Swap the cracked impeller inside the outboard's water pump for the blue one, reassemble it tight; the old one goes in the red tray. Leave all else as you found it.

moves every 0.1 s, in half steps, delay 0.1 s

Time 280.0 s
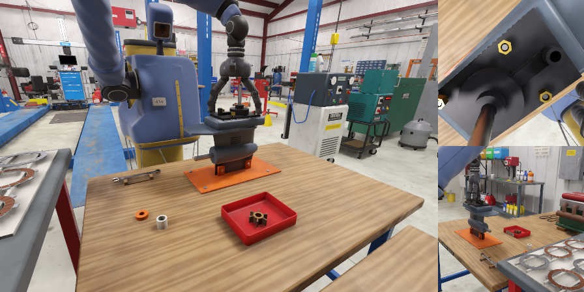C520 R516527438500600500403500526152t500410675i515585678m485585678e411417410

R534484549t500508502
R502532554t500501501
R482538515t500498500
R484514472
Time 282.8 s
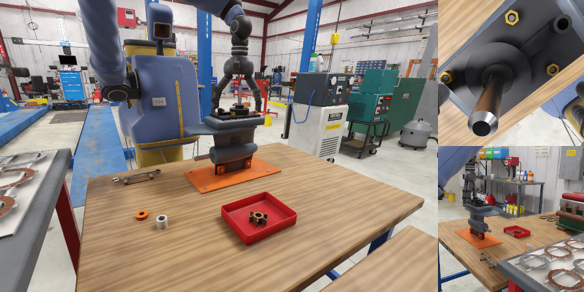C520 R519528446500600499404500527147t500415677i515585678m485585678e416417412

R478500453
R471494454
R502470485t500510504
R539450520t500511505
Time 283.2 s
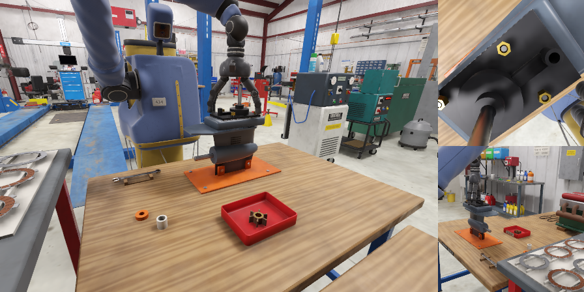C520 R515528438500600500403500526152t500409674i515585678m485585678e411418409

R534484549e539490524
R499532555t500501500e520510497
R481540517t500498499
R484514472
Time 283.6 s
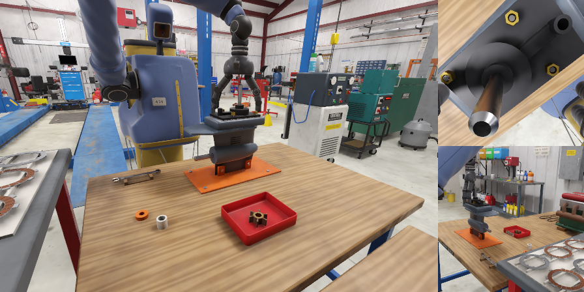C520 R519528446500600499404500527148t500415677i515585678m485585678e416417412

R478500453
R471494454
R501470482t500510504
R540446515t500512504
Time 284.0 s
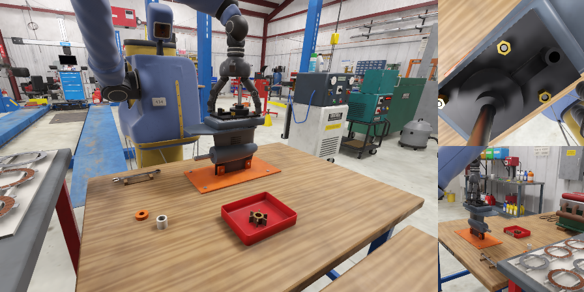C520 R516527438500600500403500526152t500411676i515585678m485585678e411417410

R548456525
R524480514t500501500
Rt500498500
hold
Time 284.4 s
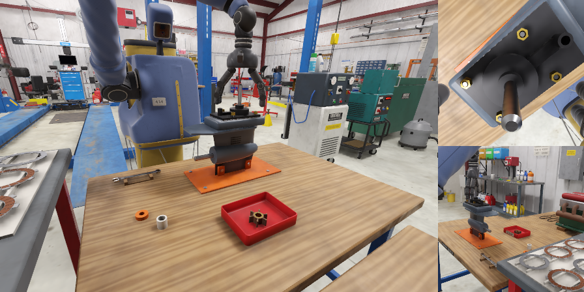C520 R522521442500600500404500527147t500416677i515585678m485585678e416415414

hold
hold
R504500505
hold
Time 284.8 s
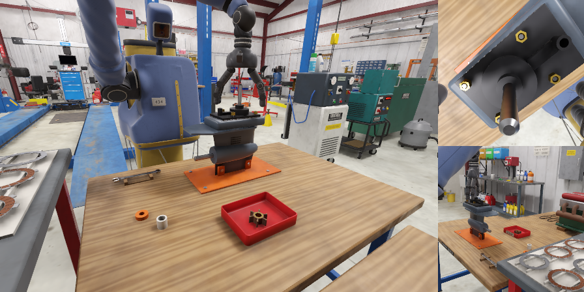C520 R522521441500600500404500527149t500414677i515585678m485585678e416415414

hold
hold
R489528528e501510489
R476552546
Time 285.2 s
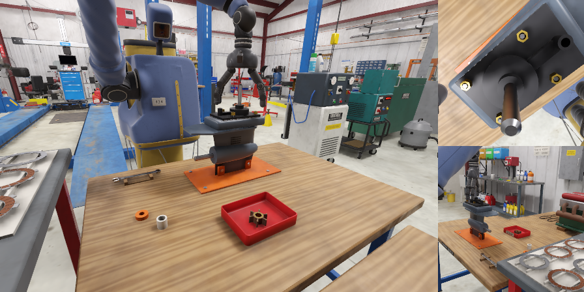C520 R522521441500600500404500527149t500414677i515585678m485585678e416415414

R478542518
R489512475
R480500454
R470496455t500503501
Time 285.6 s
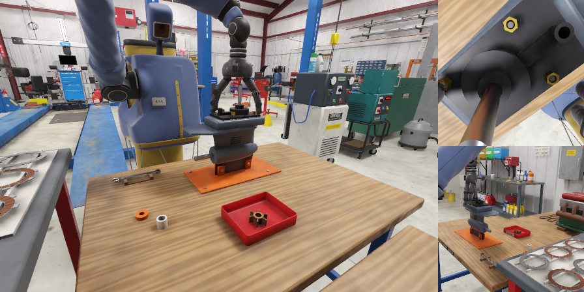C520 R518529442500600500403500525152t500406674i515585678m485585678e414418410

R500470484t500509503
R539450520t500511503
R536482550t500507501e540490527
R501530556t500501500e520510497
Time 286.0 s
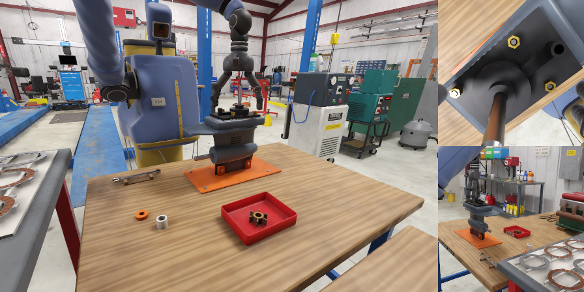C520 R521523441500600500404500527147t500415677i515585678m485585678e414416412

R482540515t500498500e497518480
R485514471t500497500
R478500453t500498500
R471496454
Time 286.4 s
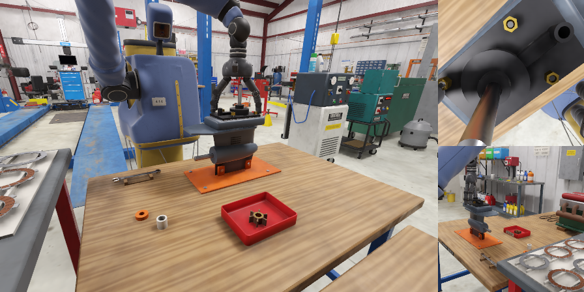C520 R518528443500600500403500525152t500408675i515585678m485585678e415418411

R502470485t500509503
R539450520t500511504
R534484549
R500532553t500501500
